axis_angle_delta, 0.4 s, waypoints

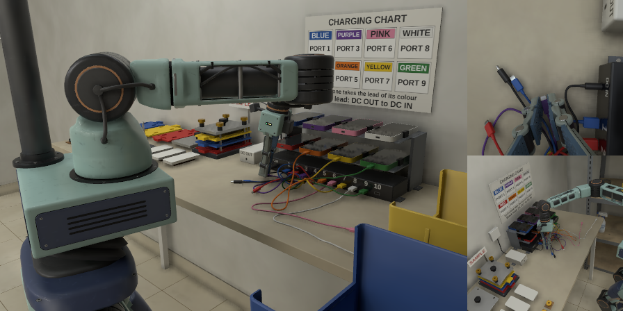R 519 256 36, -11 18 -98, 84 54 0, 11. Base. Camera -117 -689 417, 47 84 -28, 87 -50 -3

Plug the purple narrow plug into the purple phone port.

position: -1.7 4.3 0.3; rotation: 0.17 0.08 -0.98 9.1; gripper: 0.6
base: 0.0 0.0 0.0
